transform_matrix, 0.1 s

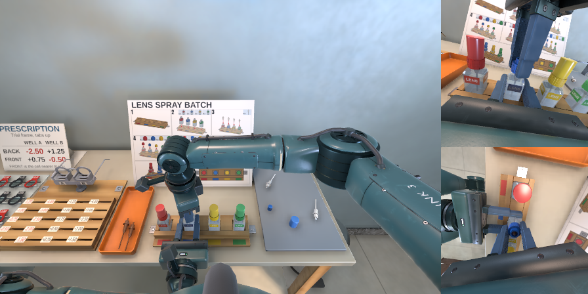R 400 89 890, -2 0 -100, 92 38 -1, 24. L 403 88 850, 100 2 -9, 2 -100 -1, 31. Base. Head 0 40. Camera 114 0 1362, 76 0 -64, 0 -100 0
right matrix: -0.382 0.924 -0.015 0.400 0.924 0.382 -0.001 0.089 0.005 -0.014 -1.000 0.890; gripper: 0.024
left matrix: 0.088 0.019 0.996 0.403 -0.006 -1.000 0.020 0.088 0.996 -0.008 -0.087 0.850; gripper: 0.031
base: 0.000 0.000 0.000
head: 0.001 0.700

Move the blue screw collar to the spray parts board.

right matrix: -0.731 0.682 -0.015 0.401 0.682 0.731 0.001 0.088 0.012 -0.009 -1.000 0.890; gripper: 0.016
left matrix: 0.080 0.019 0.997 0.402 -0.005 -1.000 0.019 0.088 0.997 -0.006 -0.080 0.850; gripper: 0.021
head: -0.001 0.700
